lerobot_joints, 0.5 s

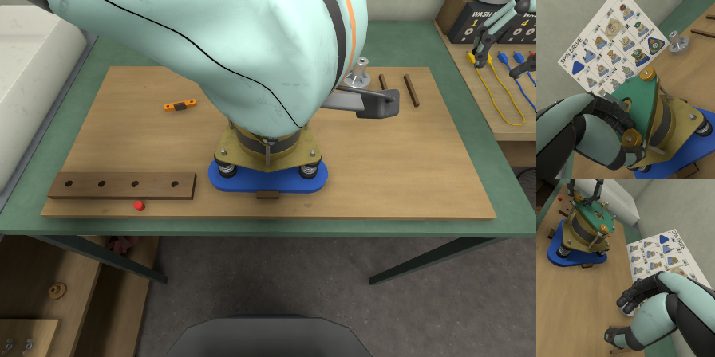R joints 113 102 -85 108 146 -72 -7, 495 -304 1023, 0 1 -100, 59 81 1, 29, tips 12 18 105, 20 60 105, 6 60 105. L joints 155 40 -109 124 114 -78 141, 422 -3 984, 0 0 -100, -99 -14 0, 24, tips 13 -22 104, 21 -58 105, 4 -59 105. Torso joints 148. Base. Head 0 46. Camera 202 -2 1240, 49 0 -87, 0 -100 0
{"right_j1.pos": 113.3, "right_j2.pos": 102.0, "right_j3.pos": -85.0, "right_j4.pos": 107.9, "right_j5.pos": 146.2, "right_j6.pos": -72.0, "right_j7.pos": -7.3, "right_grip.pos": 36, "right_thumb_x.pos": 12.2, "right_thumb_y.pos": 18.2, "right_thumb_z.pos": 104.8, "right_index_x.pos": 19.9, "right_index_y.pos": 59.8, "right_index_z.pos": 105.1, "right_middle_x.pos": 5.7, "right_middle_y.pos": 60.2, "right_middle_z.pos": 105.3, "left_j1.pos": 155.3, "left_j2.pos": 39.8, "left_j3.pos": -109.2, "left_j4.pos": 123.8, "left_j5.pos": 114.1, "left_j6.pos": -77.8, "left_j7.pos": 141.1, "left_grip.pos": 29, "left_thumb_x.pos": 13.2, "left_thumb_y.pos": -22.3, "left_thumb_z.pos": 104.5, "left_index_x.pos": 20.9, "left_index_y.pos": -58.4, "left_index_z.pos": 105.3, "left_middle_x.pos": 4.4, "left_middle_y.pos": -58.8, "left_middle_z.pos": 105.2, "t1.pos": 148.1, "forward.pos": 0.0, "left.pos": 0.0, "turn_left.pos": 0.0, "pan.pos": 0.0, "tilt.pos": 45.8}

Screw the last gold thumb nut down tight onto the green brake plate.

{"right_j1.pos": 113.3, "right_j2.pos": 102.1, "right_j3.pos": -85.0, "right_j4.pos": 108.0, "right_j5.pos": 146.1, "right_j6.pos": -72.0, "right_j7.pos": -7.3, "right_grip.pos": 36, "right_thumb_x.pos": 12.3, "right_thumb_y.pos": 18.1, "right_thumb_z.pos": 104.8, "right_index_x.pos": 19.9, "right_index_y.pos": 59.8, "right_index_z.pos": 105.1, "right_middle_x.pos": 4.9, "right_middle_y.pos": 59.9, "right_middle_z.pos": 105.2, "left_j1.pos": 157.5, "left_j2.pos": 37.3, "left_j3.pos": -110.9, "left_j4.pos": 122.1, "left_j5.pos": 118.3, "left_j6.pos": -79.3, "left_j7.pos": 145.8, "left_grip.pos": 25, "left_thumb_x.pos": 12.7, "left_thumb_y.pos": -20.8, "left_thumb_z.pos": 104.2, "left_index_x.pos": 20.0, "left_index_y.pos": -53.4, "left_index_z.pos": 105.3, "left_middle_x.pos": 5.6, "left_middle_y.pos": -53.6, "left_middle_z.pos": 105.2, "t1.pos": 148.0, "forward.pos": 0.0, "left.pos": 0.0, "turn_left.pos": 0.0, "pan.pos": 0.0, "tilt.pos": 45.8}
